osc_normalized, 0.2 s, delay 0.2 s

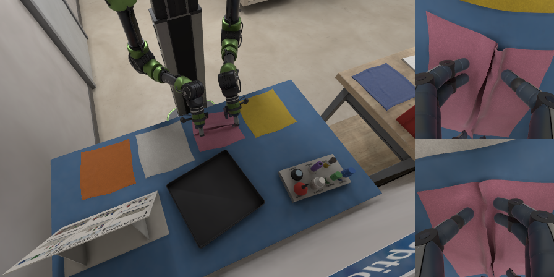R 417 -88 859, -1 0 -100, -99 12 1, 26, tips 0 -23 145, 12 20 146, -12 20 146. L 425 83 860, -1 0 -100, 100 3 -1, 42, tips 0 31 145, 12 -29 147, -12 -29 148. Base. Camera 921 -220 1738, -45 15 -88, 37 93 -3

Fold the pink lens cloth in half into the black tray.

[0.001, 0.001, 0.048, 0.000, 0.000, 0.000, 0.36, 0.000, 0.000, 0.000, 0.000, 0.000, 0.000, 0.000, 0.000, 0.000, 0.000, -0.001, 0.045, -0.002, -0.006, 0.000, 0.33, 0.000, -0.007, 0.005, 0.000, 0.006, 0.003, 0.000, 0.009, -0.004, 0.000, 0.000, 0.000]
